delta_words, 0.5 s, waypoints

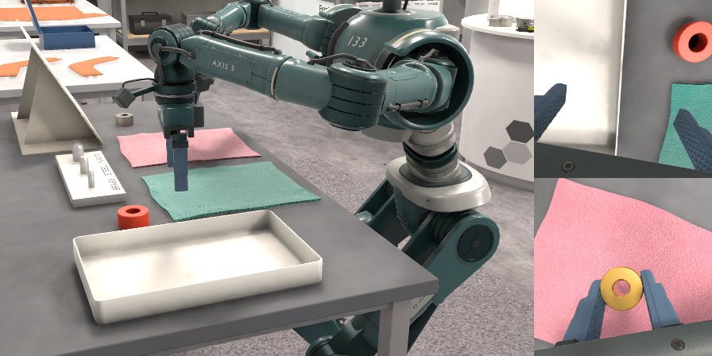R -197 423 1654, -29 92 25, 62 -2 79, 36. L -144 385 1093, 0 100 0, -23 0 97, 110. Base. Camera 1316, 0 34 94, 100 -1 0

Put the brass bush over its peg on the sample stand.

R left 58 up 1 near 195 tipnear 1 ccw 31 tipleft 2 close 36 L right 0 tipaway 0
